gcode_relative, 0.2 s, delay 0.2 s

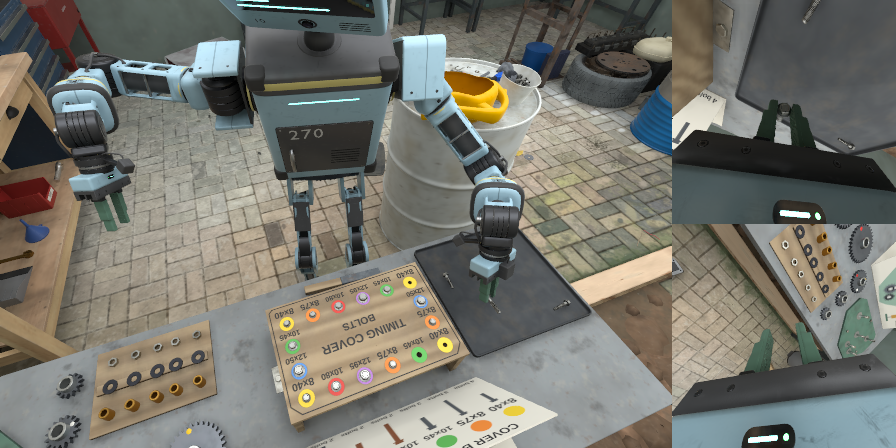R 344 -498 267, 43 0 -90, 89 -16 42, 33. L 526 363 81, 36 4 -93, -49 86 -15, 19. Base. Camera 886 -35 838, -64 5 -77, 10 99 -2

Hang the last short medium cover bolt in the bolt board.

T2 G91 G1 X14.6 Y-12.7 Z16.6 A-5.9 B3.2 C4.7 S0.5
